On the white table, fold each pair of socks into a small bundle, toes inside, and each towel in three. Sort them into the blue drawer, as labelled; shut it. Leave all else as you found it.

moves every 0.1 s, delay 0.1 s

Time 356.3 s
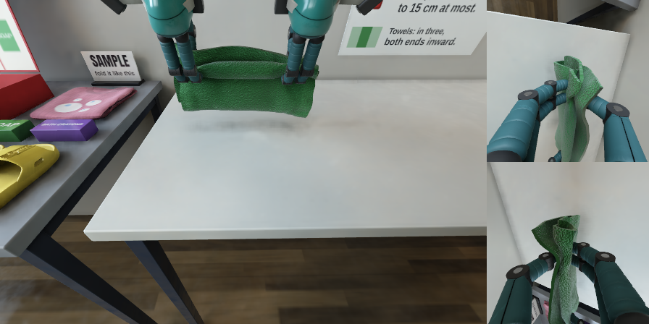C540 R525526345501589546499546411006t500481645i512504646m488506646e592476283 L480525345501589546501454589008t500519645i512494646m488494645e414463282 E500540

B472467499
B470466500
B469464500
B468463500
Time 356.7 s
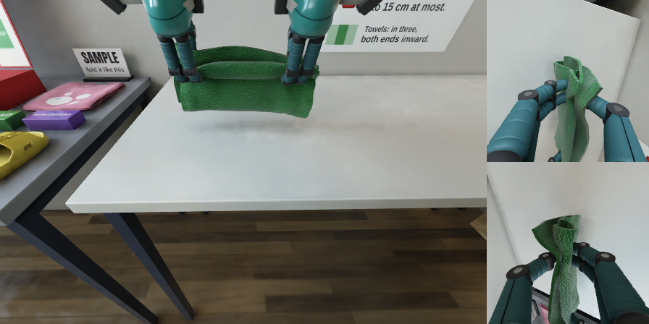C540 R525526345501589546499546411006t500481645i512504646m488506646e592476283 L480525345501589546501454589008t500519645i512494646m488494645e415463282 E500540

B468462500
B467462500
B467462500
B468462500
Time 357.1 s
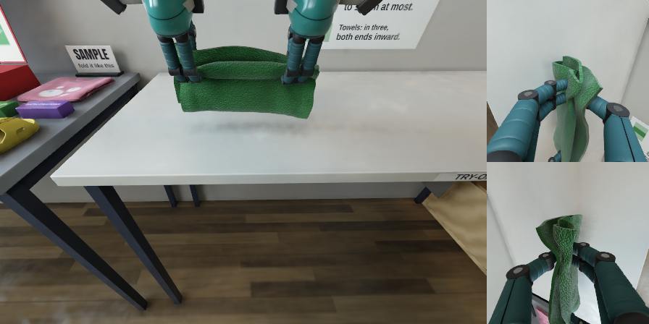C540 R525526345501589546499546411006t500481645i512504646m488506646e590476285 L480525345501589546501454589008t500519645i512494646m488494645e413463284 E500540

B469463499
B470465499
B471466500
B473468500
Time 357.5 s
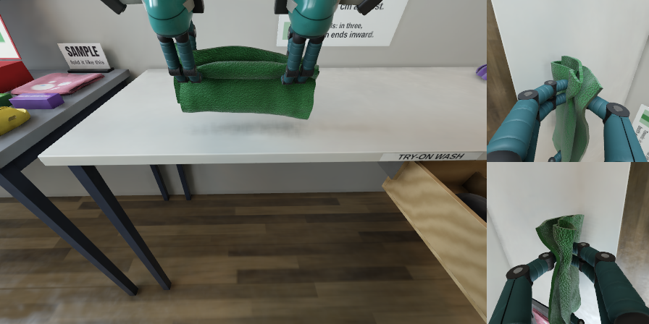C540 R525526345501589546499546411006t500481645i512504646m488506646e592476283 L480525345501589546501454589008t500519645i512494646m488494645e414463282 E500540

B475471500
B477474500
B480477500
B483481500
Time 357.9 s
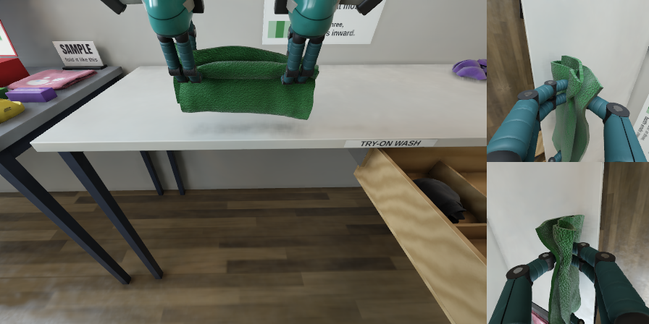C540 R525526345501589546499546411006t500481645i512504646m488506646e591476284 L480525345501589546501454589008t500519645i512494646m488494645e414463283 E500540

B486484500
B490488500
B493492500
B497496500
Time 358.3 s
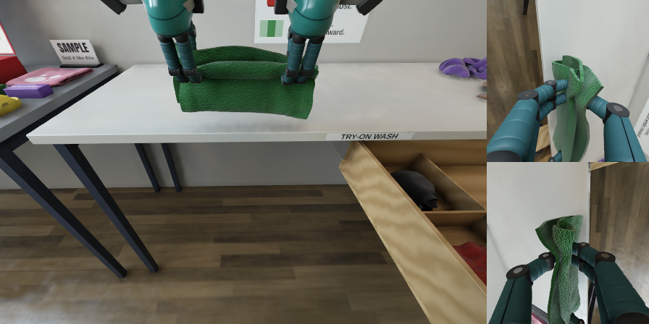C540 R525526345501589546499546411006t500481645i512504646m488506646e590476285 L480525345501589546501454589008t500519645i512494646m488494645e412463284 E500540

hold
B500498500
B500495500
B500493500
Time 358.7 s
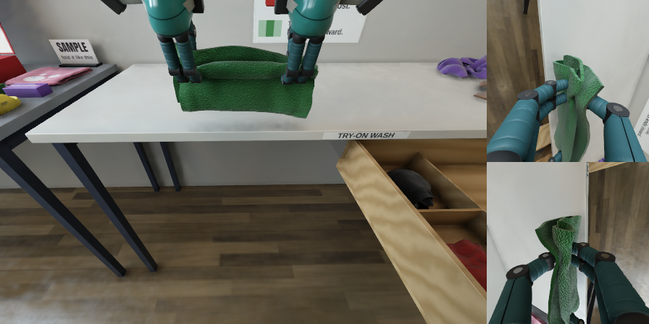C540 R525526345501589546499546411006t500481645i512504646m488506646e591476284 L480526345501589546501454589008t500519645i512494646m488494645e413463283 E500540

B500491500
B500488500
B500486500
B500484500
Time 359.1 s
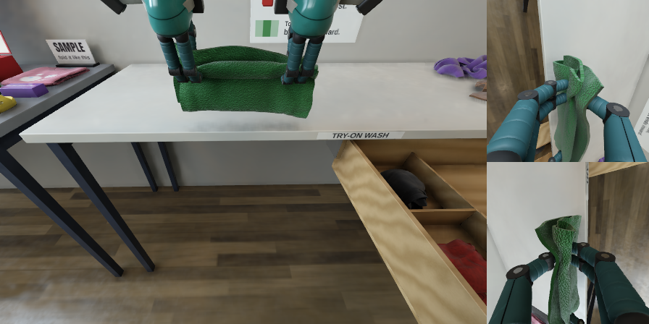C540 R525526345501589546499546411006t500481645i512504646m488506646e591476284 L480525345501589546501454589008t500519645i512494646m488494645e414463284 E500540

B500483500
B500481500
B499479500
B499476500
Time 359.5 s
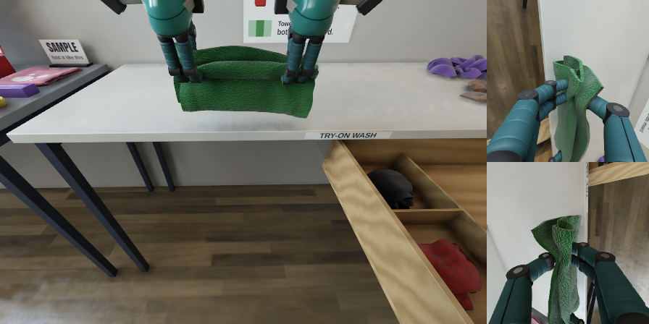C540 R525526345501589546499546411006t500481645i512504646m488506646e592476284 L480525345501589546501454589008t500519645i512494646m488494645e414463283 E500540

B500474500
B500473500
B500472500
B500470500
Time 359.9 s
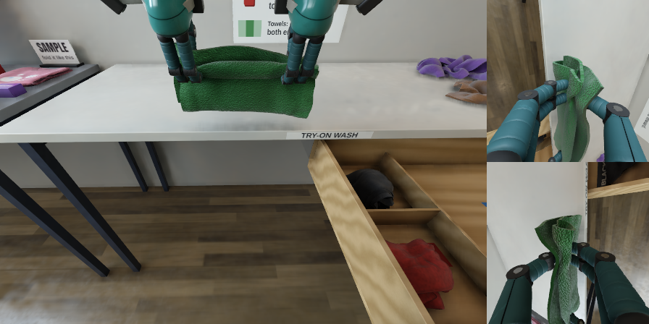C540 R525526345501589546499546411006t500481645i512504646m488506646e590476284 L480525345501589546501454589008t500519645i512494646m488494645e413463284 E500540

B500468500
B500467499
B500466499
B500465500
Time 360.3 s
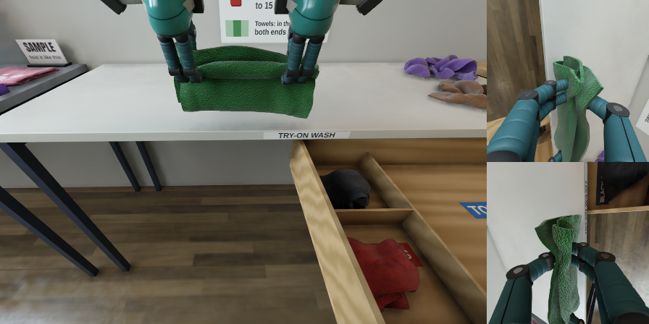C540 R525526345501589546499546411006t500481645i512504646m488506646e592476285 L480525345501589546501454589008t500519645i512494646m488494645e414463284 E500540

B500463501
B500462500
B500461500
B500461500
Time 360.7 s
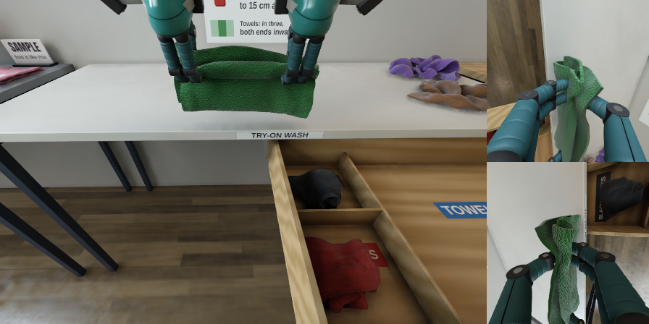C540 R525526345501589546499546411006t500481645i512504646m488506646e592476285 L480525345501589546501454589008t500519645i512494646m488494645e415463284 E500540

B500461500
B500461500
B500460500
B500459500
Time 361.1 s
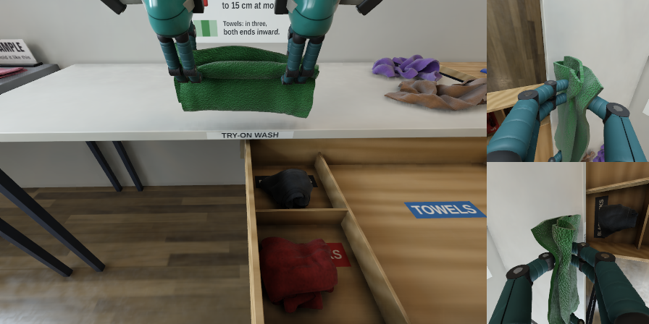C540 R525526345501589546499546411006t500481645i512504646m488506646e593476285 L480525345501589546501454589008t500519645i512494646m488494645e415463284 E500540

B500459500
B500459500
B500460500
B500461500
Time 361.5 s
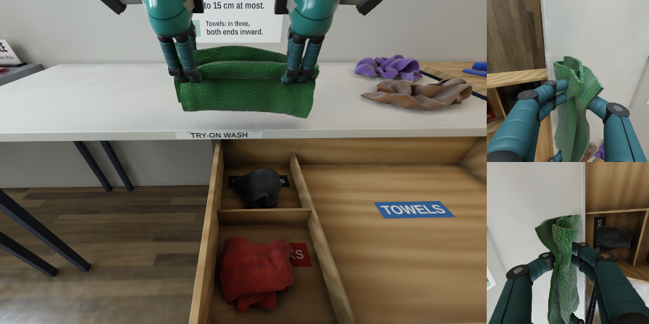C540 R525526345501589546499546411006t500481645i512504646m488506646e590476285 L480525345501589546501454589008t500519645i512494646m488494645e413463284 E500540

B500461500
B500461500
B500461500
B500462500
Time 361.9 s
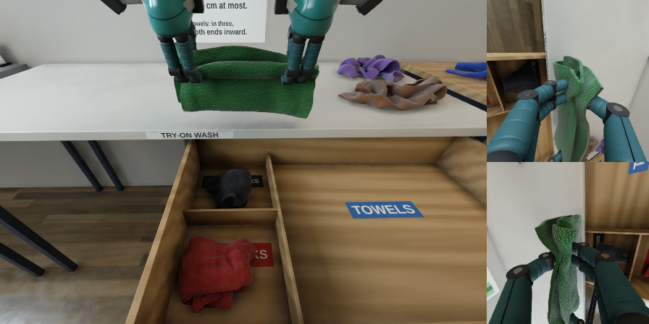C540 R525526345501589546499546411006t500481645i512504646m488506646e592476285 L480525345501589546501454589008t500519645i512494646m488494645e415463284 E500540

B500463500
B500465500
B500466500
B500467499
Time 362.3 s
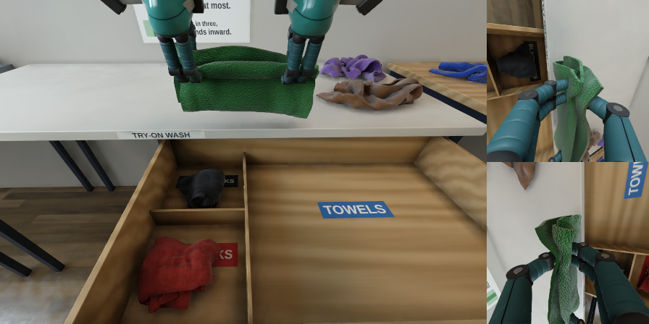C540 R525526345501589546499546411006t500481645i512504646m488506646e592476285 L480525345501589546501454589008t500519645i512494646m488494645e414463284 E500540

B500468499
B500470500
B500471501
B500473500
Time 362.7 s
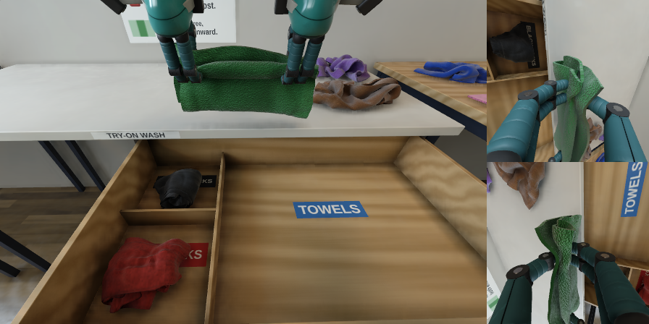C540 R525526345501589546499546411006t500481645i512504646m488506646e592476285 L480525345501589546501454589008t500519645i512494646m488494645e414463284 E500540

B500475500
B500476500
B500478500
B500480500
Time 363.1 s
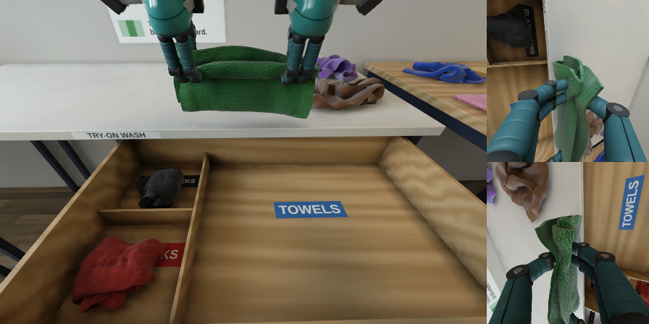C540 R525526345501589546499546411006t500481645i512504646m488506646e591476285 L480525345501589546501454589008t500519645i512494646m488494645e414463284 E500540

B500482500
B500484500
B500487500
B500489500
